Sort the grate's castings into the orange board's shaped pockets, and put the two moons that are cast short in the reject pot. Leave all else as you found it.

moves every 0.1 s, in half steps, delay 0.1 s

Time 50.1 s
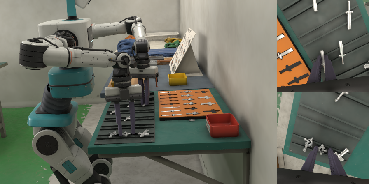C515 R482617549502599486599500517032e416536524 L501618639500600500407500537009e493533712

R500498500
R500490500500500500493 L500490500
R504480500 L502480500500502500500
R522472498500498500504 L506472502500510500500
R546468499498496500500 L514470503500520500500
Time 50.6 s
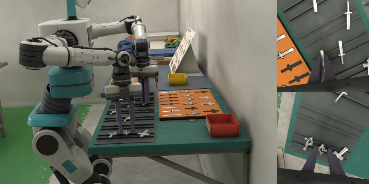C515 R483615549502599486599500517032e415536524 L501615639500600500407500538008e493532712

R572464499496492498500 L525476506500530500500
R594460497496490498500 L531482508500540502500
R612464496494488498500 L535490507500548500500
R622472497492488497500 L537498507500552500500
R628484495492488497500e607514530 L539502509500556500500
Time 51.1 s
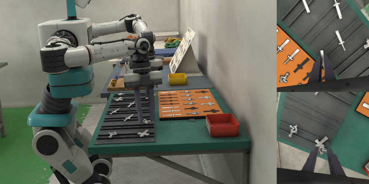C515 R504605548504599484597500525032e435541525 L508609641500600500424500565008e493530714

R632494494492486497500e605508540 L541500509500556500500
R636498494492486495500 L541500509500556498500
R634502494492486495500 L539500509500556498500
R630500494491486493500 L539500509500552498500
R624498495493486492500 L535502507500548500500
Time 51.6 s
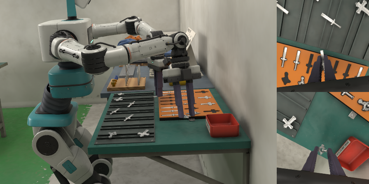C515 R540603547507597479593501536032e465545538 L519610643500600500469500595008e493533714

R610500494494488494500 L529514506500542500500
R592500495494490494500 L522526504500532498500
R566500495494494494500 L512528503500520498500
R542498495496496496500 L506520502
R520498497 L502510500500502500500
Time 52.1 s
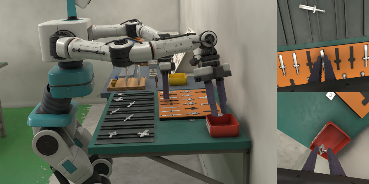C515 R567603546512596475589500545032e484544558 L526614645500600500503500600008e493537712

R506500498 L500504500
R502500498498500498500
hold
hold
R498518500 L502500500
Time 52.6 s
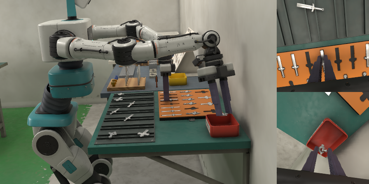C515 R570603546513596474589500546032e486544560 L526616645500600500504500600008e493538712

R498536502 L502502500
R498548502500498500500 L500504500500502500500
R498550504e496514496 L500504500
R500544502e498510500
R500532500e496514500 L500502500
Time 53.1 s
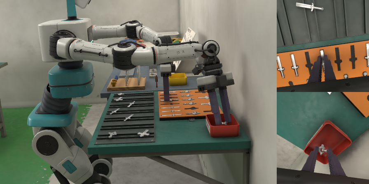C515 R569613546513596474588500547032e485548560 L526616645500600500505500600008e493538712

R500520500
R500512500500500500510 L500500500500500500513
R500504500500500500507
hold
hold
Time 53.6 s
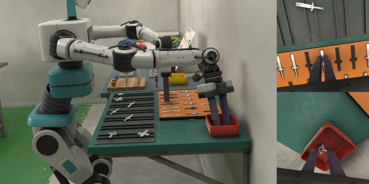C515 R569618546514596474588500547032e485550560 L526617645500600500505500600008e493538712

hold
hold
hold
hold
hold
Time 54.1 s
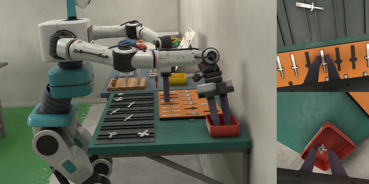C515 R569618546514596474588500547039e485550560 L526616645500600500505500600021e493538712

hold
R500498500
R500488500 L500492500
R500474500 L496480498500498500503
R500460500 L483472493500490502500
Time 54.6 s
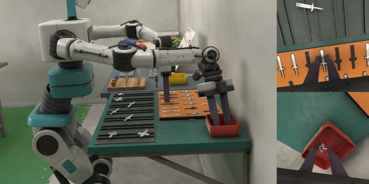C515 R569616546513596474588500547039e485549560 L526615645500600500504500600021e493538712

R500452500 L467470488500480504500
R494450500500502500500 L446478480500470506500
R484452499502506500517 L430488473501462508500
R454470499502516502500 L417496468499456508500
R420492500504528502500 L411498464497450508500e500492496
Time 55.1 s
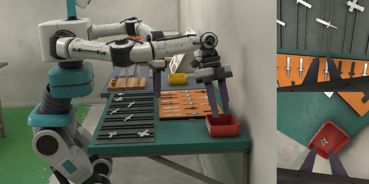C515 R567603546513596475590499543039e484545557 L513609640496600499478500597024e493534712

R388502498508540503500 L409498465495446510500e500490496
R365502498510548503500 L407498463495446510500
R354504499510552503500e408498425 L407500463495446510500
R348504501510556503500 L409498463493448509500
R350514501510556503500 L415498464492450507500
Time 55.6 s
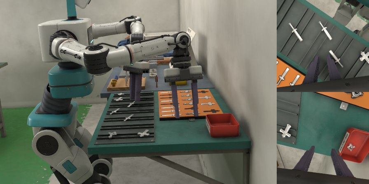C515 R532603546502598478600498503056e464546537 L487609630490599491433500574024e493532711

R358524503512552501500 L421500466494452506500
R374536503510546501500 L434506473494460506500
R398540502508538501500 L450512480494470504500
R436534503506524502500 L471516488496482502500
R468524502504512502500 L485518493498492502500
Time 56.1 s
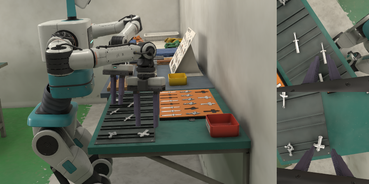C515 R499611546496599486592499461056e435543525 L469611622491598482411500545024e492531707

R488514501
L500504500
hold
hold
R500508498 L502508500
R500518498 L502518500500498500500
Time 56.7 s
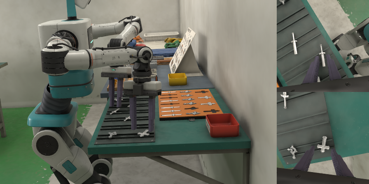C515 R497613547495599487591500458056e432542525 L468613622491598481410500543024e492532706

R500520500 L502518500
R502514500 L500514500
R500508500 L500510500
R500504500500500500460 L500506500500500498476
R500502500500500500460
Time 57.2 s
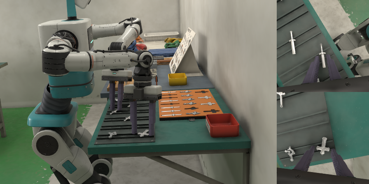C515 R497617546494599487591500458056e432542525 L468617622491598481409500542024e492534706

R500500500500500500460
hold
R500500500500500500460
R500500500500500500490
R500498500500500500490 L500498500
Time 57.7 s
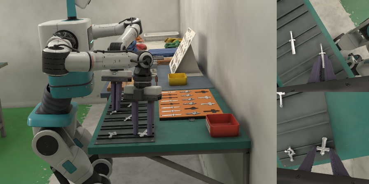C515 R497617546494599487591500458043e432542525 L468617622492598481409500542008e492534705

R502490502500498500490 L500490500
R506480504500496500500 L504480504500498500500
R517472511500488500500 L515474511500488500500
R532468522500476500500 L526470520500474502500
R555464536500460500500 L543474533500460502500
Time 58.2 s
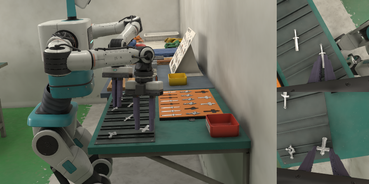C515 R499613548495599487594500465043e433542525 L470612623493598480407500536008e492532707

R574460549500448500500e572510519 L557482544502448500500
R589464558500436500500 L570492555502436500500
R597472565500428500500 L579498560500428500500e498476560
R603486571500424500500 L583500564500424500500
R605496570500422498500 L583500568502422500500
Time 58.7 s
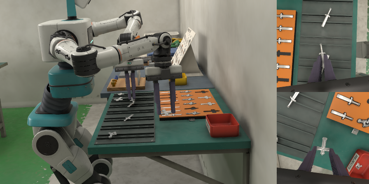C515 R522603563502599487597501523043e454546532 L489609637504598479402500478008e493526722

R608500572500422498500 L585500570502422500500
R608500574500422498500 L585498570500420498500
R608500574500422496500 L583500570500422498500
R603504571500424496500e564494573 L579500566502424500500
R597520565500428496500e558494576 L573500563502428500500
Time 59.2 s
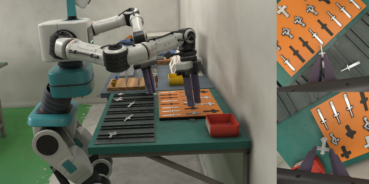C515 R552603584510599493555501583043e478548551 L512609657517598488445500417008e491523736

R589536560500436498500 L568502557500436498500e495494514
R572544549500448498500 L556514548500448498500e498500506
R553542536500460496500 L541524535500460500500
R532536520500476496500 L522528520502476500500
R517526507500490498500 L511520509502490500500
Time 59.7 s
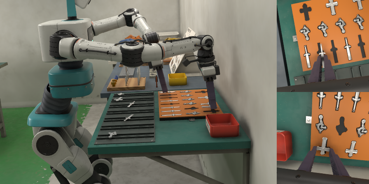C515 R572613598513599499507500600043e492548572 L528613670520598498493500400008e490523739

R506512502502496498500 L504512504
hold
R500502498500500500500 L498500500498500498500
R500502498
L500500500500500500500
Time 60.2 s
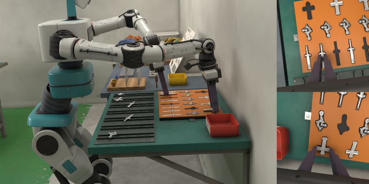C515 R573615598514599499504500600043e492549574 L528615670521598499495500400008e491525738

hold
hold
R500502500 L500502500
R502506500 L502504500
R502506500 L502504500
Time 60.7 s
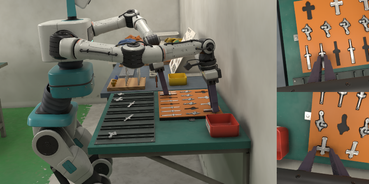C515 R573616598514599499504500600043e492550575 L528615670521598499495500400008e491525738

R500504500500502500510 L500504502500500500513
hold
L500500500
hold
hold
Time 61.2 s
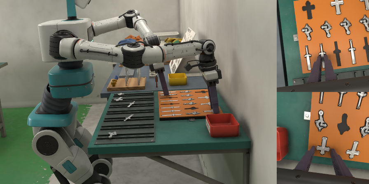C515 R573616598514599499505500600053e493550575 L528616671521598499496500400020e491525738

hold
R500498500 L500498500
R498490500 L500490500
R496480498500498500493 L498480498500502500503
R481472491500492500500 L492472495500510500500
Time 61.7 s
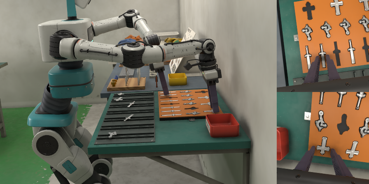C515 R573615598514599499505500600053e492550575 L528614670521598499495500400021e491525738

R463470485500486502500 L483472489500520502500
R440480474500478504500 L474478480502532504500
R417490464500472504500 L466488472502542506500
R398498455500466504500e435498403 L455498467502552506500
R384500450500460506500 L449500464502558506500
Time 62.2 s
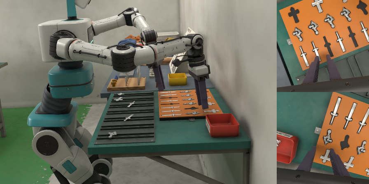C515 R557609591513599501485501599046e484549558 L522609665517598495467501406024e490522739

R374500447499456508500 L447500462502564506500
R369502443499454508500 L445502462505566508500
R367502444499454508500 L443502462507568508500
R365502442499452508500 L443500462506568506500
R365502442498452506500 L443500462506568504500e505500462
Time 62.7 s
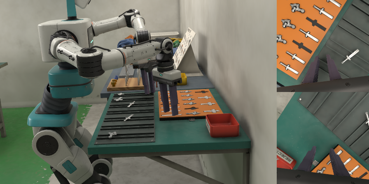C515 R522609576507600503445501584046e458547534 L506609655506599492417501444024e492524734

R365500442496454506500 L445502462506568504500e505502458
R369500441496456506500 L447500464506566504500e503500458
R376502445496456506500 L449500468506562502500e502504452
R386502450496458506500 L454500469506558500500e501504456
R398502453496464504500 L460504473506552500500
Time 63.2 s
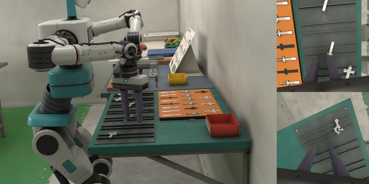C515 R486609561503600502415501553046e422537524 L491609645500600497400500504024e493525722

R417506464498472504500e409476515 L468508478504542500500
R440510472498480504500 L475512484504532500500
R467516482498488502500 L485516489502518500500
R483518491500494502500 L494518494500508500500
R494512498
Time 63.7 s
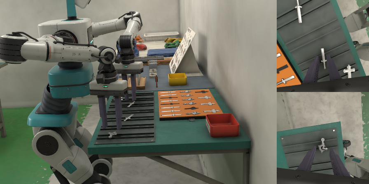C515 R469612553500600500406500534046e399531527 L484612640500600500406500534024e492527713

R498504498500500500500 L500504500
R500500500
hold
R502502500
R502510500 L500508500
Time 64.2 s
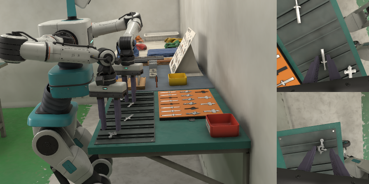C515 R468613553500600500406500534046e399530528 L484613640500600500406500535024e493528713

R500516498 L498518500
R500518498498498500500 L498520498
R500514500 L500514498
R500508500 L500508500
R500504500500500500481 L500504500500500500476
